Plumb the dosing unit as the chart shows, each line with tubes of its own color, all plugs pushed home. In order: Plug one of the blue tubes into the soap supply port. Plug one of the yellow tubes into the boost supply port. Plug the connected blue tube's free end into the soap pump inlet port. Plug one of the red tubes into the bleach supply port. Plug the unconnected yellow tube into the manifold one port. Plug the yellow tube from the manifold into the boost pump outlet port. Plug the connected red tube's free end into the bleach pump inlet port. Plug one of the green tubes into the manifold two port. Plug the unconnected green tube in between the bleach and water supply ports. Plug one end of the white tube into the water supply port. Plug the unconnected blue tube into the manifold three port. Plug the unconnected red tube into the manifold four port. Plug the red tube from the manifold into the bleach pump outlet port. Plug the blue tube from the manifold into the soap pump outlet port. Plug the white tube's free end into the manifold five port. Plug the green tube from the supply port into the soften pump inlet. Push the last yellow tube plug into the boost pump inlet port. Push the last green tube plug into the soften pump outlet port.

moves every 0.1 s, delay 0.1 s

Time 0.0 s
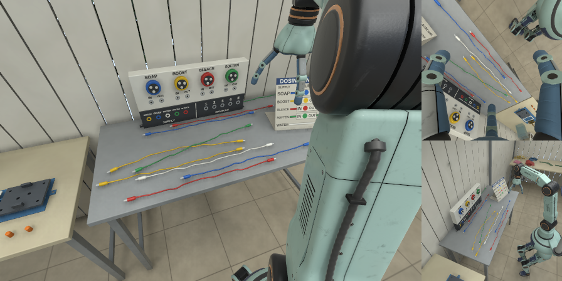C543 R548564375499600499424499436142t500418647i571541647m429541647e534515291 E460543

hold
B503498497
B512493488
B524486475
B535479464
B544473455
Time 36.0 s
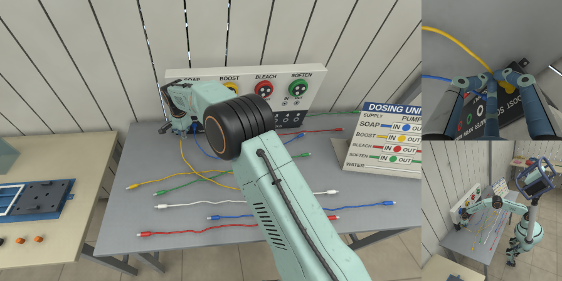C549 R467656394498598520472480594002t500493645i512505645m494504646e510563312 E494549

Rt500484501i508506502m489506501
Rt500491501i503502501m496502501
Rt500500501i500500501
Rt500504500i499499500
hold
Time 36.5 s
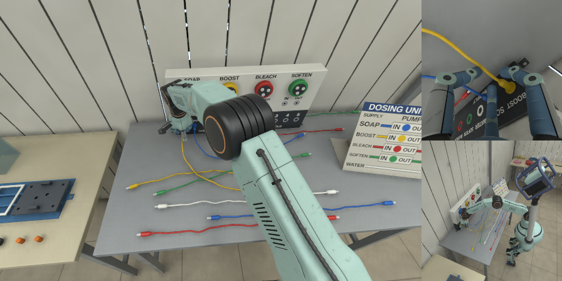C549 R467656394498598520472480594033t500474647i521512647m480512647e510563312 E494549

hold
R501491494
R504481487500501500500
R511474478500502500500
R519474470499504500500
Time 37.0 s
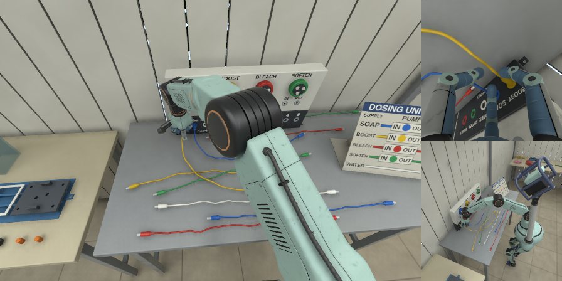C549 R468651390498598520473480594031t500477647i520512647m480512647e512558310 E494549

R529479467498506501500
R537485467498507501500
R545490473498508500500
R550493481498510500500
R553497491497510501500
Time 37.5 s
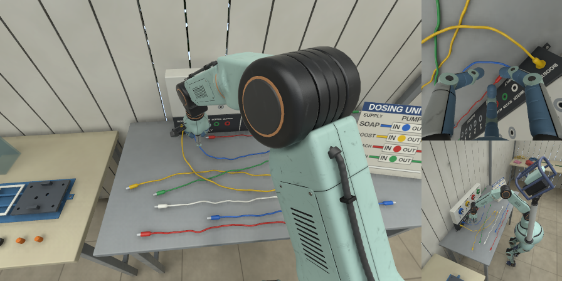C549 R487642374499598519485481597031t500477647i520511647m480512647e523536298 E494549

R555498497497510501500
R556499502497511501500
R555500505497512501500
R555500507498512501500
R555500507498512501500
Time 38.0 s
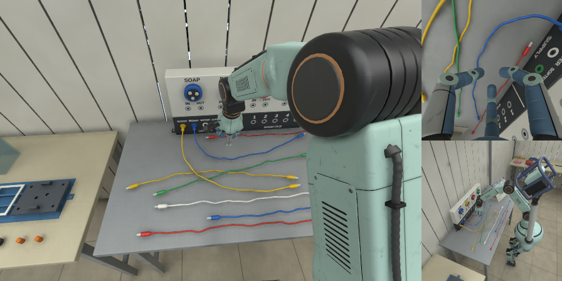C549 R517641374500599515507485599031t500477647i520511647m480512647e536530295 E494549

R554500506498512501500
R555500507498512501500
R556500507498512501500
R555500507498512501500
R554500507499512501500
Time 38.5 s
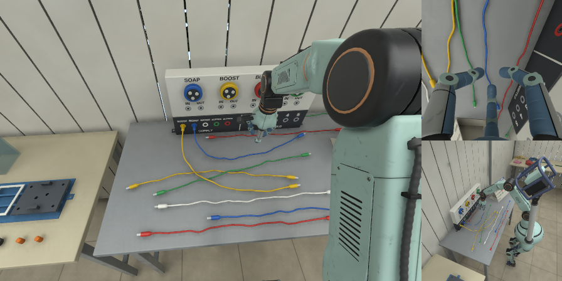C549 R547641378499599511529490595031t500477647i520511647m480512647e548531298 E494549

R555501507499511502500
R555502510499511502500
R553504513499510501500
R551508519499510501500
R546512525499509501500
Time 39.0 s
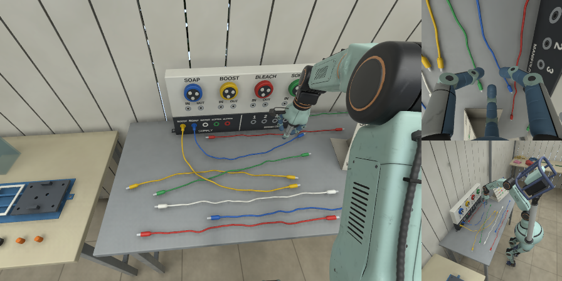C549 R576642384498600509548493587031t500477647i520511647m480512647e560536303 E494549

R540517531500508501500
R534520535500507501500
R526522533500506500500
R518522527501504500500
R512521518
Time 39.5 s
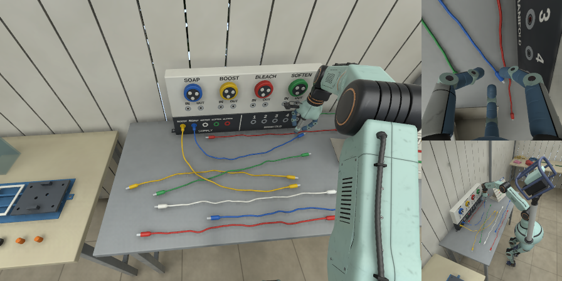C549 R594651399496600507559496581031t500477647i520511647m480512647e572557317 E494549

R507519510
R502511505
hold
hold
hold
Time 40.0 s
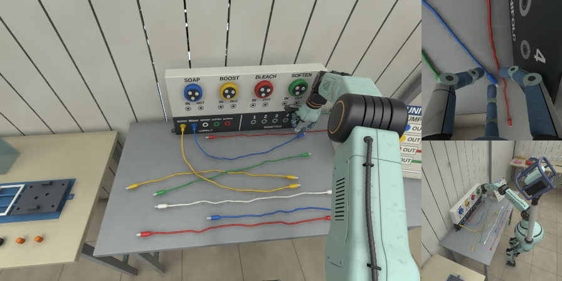C549 R597659405497600508560495580031t500477647i520511647m480512647e575568321 E494549

R501507494500498500500t500497500i502502500m498501500
R502514489500495500500
R501516489500494500500i502501500
R500516492499495500500
R500515495499497500500
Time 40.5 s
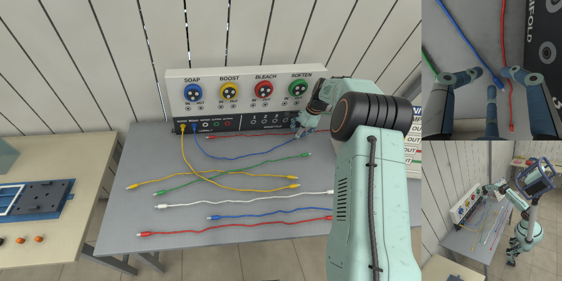C549 R598664401496600508555496584035t500474647i522513647m478513647e575566321 E494549

R500512498
R500507499
hold
hold
Rt500505500i495497500m505497500
R500502500
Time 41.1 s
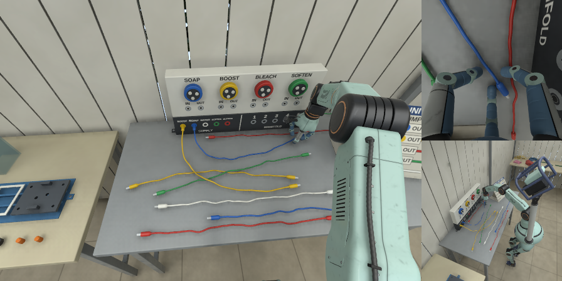C549 R598668400496600507553496584035t500474647i522513647m478513647e575568321 E494549

Rt500505500i495497500m505497500
R499503500t500505500i495497500m505497500
R500503500t500505500i495497500m505497500
Rt500505500i495497500m505497500
R501503501t500504500i495497499m504497500
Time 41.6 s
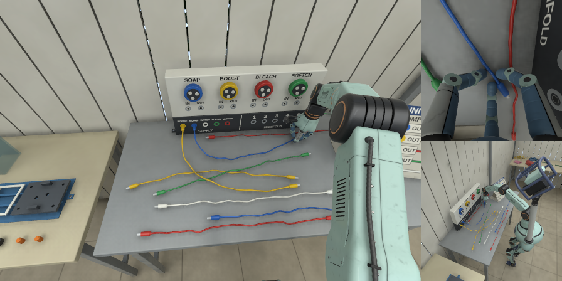C549 R598669400496600507553496584017t500483646i514508647m486508647e575568321 E494549

Rt500504500i495497499m504497500
R501502501t500504500i495497499m504498500
R501502501t500504500i495498500m504498500
R501503501t500505500i495497500m505498500
R501503501t500505500i494497499m505498500
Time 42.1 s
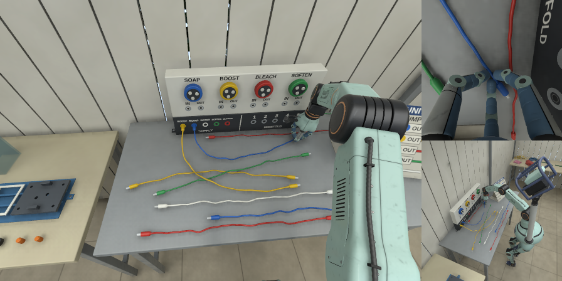C549 R598669400496600507553496584007t500488647i510506648m491505647e576568321 E494549

R501503501t500505500i493496499m506498500
R501503501t500506499i496498498m507497499
R501502501t500507499m507497499
R500499501t500507499m506499499
R500495500t500507499m503500498
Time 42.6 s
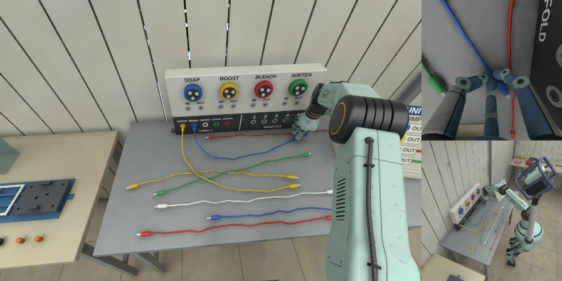C549 R599668401496600507553496585001t500493648i511505649m494502648e576569321 E494549

R500490500t500506497i490495495m508496495
R500485500t500510494i483490491m515491491
R500484500t500515491i478487486m522487486
R500490500t500515491i478487485m522487485
hold
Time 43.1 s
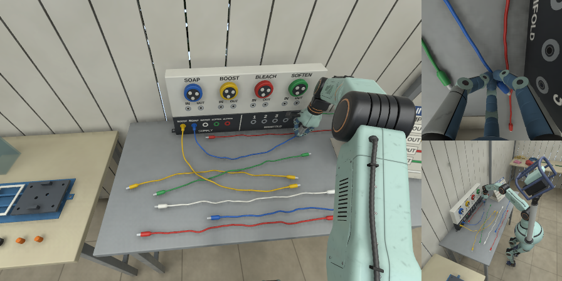C549 R599662401496600507553496584000t500495648i509505649m494503649e576566320 E494549

hold
R499490497
R496478493t500518489i474485482m526485481
R490471484500497500500t500519488i474485481m526485480
R482469474500495499500i474485481m527485480
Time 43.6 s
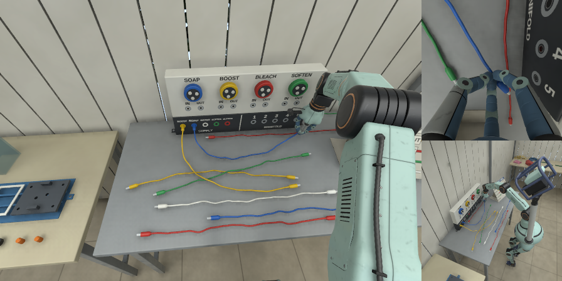C549 R597656398496600507553496585000t500495647i509505649m494503649e575561318 E494549

R476469466500493499500
R471472463500492499500
R465476465499491499500
R460480470499490499500
R453483475499488499500
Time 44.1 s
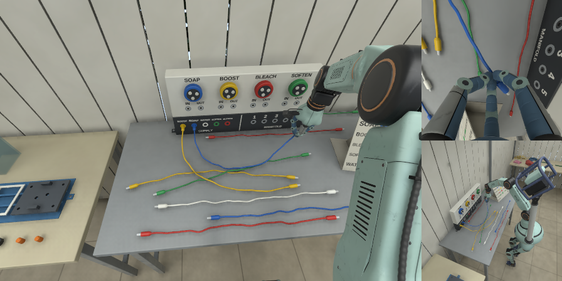C549 R582641380497600508540494591000t500495647i509505649m494503649e565537304 E494549

R450486479499488499500
R448489484499488499500
R447491488500487499500
R446492489500486499500
R446492488500486499500
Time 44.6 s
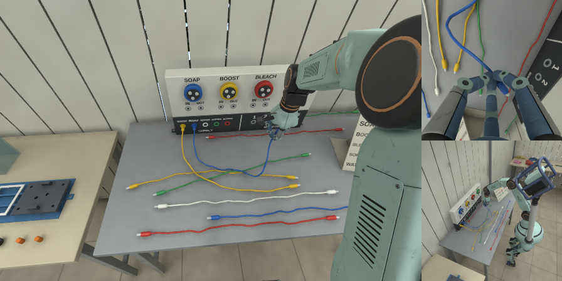C549 R558634371498600508519493598000t500495647i508505649m494503649e553526292 E494549

R446492488500486499500
R445492488501486499500
R445492489501487499500
R445492489501487499500
R445492490501487499500
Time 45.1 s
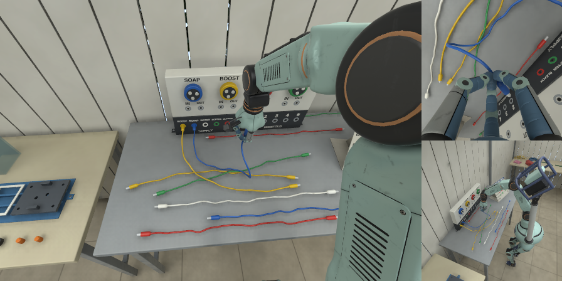C549 R525630364500600509491491599000t500495647i508505649m494503649e543522285 E494549

R446492491500487499500
R445491495500487499500
R446491501501488500500
R449490510501489500500
R452491520501490500500
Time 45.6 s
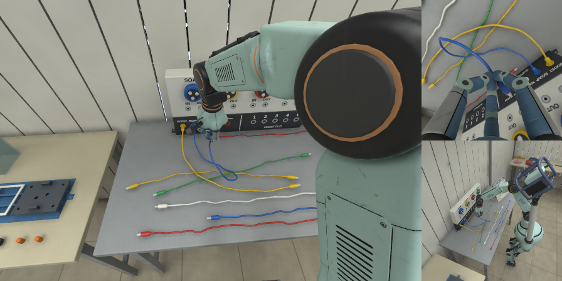C549 R496625361500599511467490594000t500495647i508505649m494503649e533523284 E494549

R458496531501491500500
R465502538501492500500
R476510538501494500500
R485516534501496500500
R493517527501498501500
